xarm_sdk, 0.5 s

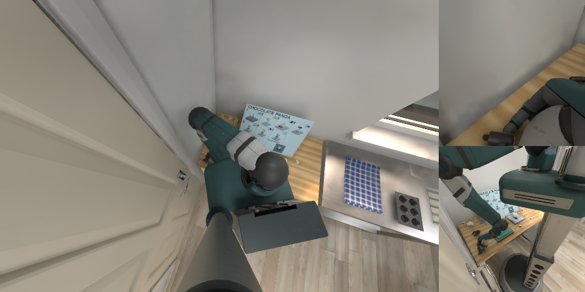R 297 204 15, -2 58 -81, 99 -12 -10, 4, tips 16 33 124, 16 61 125, 6 44 71. Base. Camera -5 163 1027, 36 -6 -93, -17 -98 0
arm.set_servo_cartesian([297.0, 204.0, 15.0, -172.8, -34.8, 79.1])
arm.set_gripper_position(39)
arm.move_thumb(15.6, 33.0, 123.5)
arm.move_index(16.0, 61.3, 124.6)
arm.move_middle(6.3, 43.5, 70.8)
base.move(0.0, 0.0, 0.0)

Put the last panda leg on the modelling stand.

arm.set_servo_cartesian([295.0, 180.2, 45.3, -174.1, -37.6, 75.0])
arm.set_gripper_position(0)
arm.move_thumb(15.6, 36.5, 122.9)
arm.move_index(15.9, 59.3, 124.6)
arm.move_middle(6.3, 43.6, 66.8)
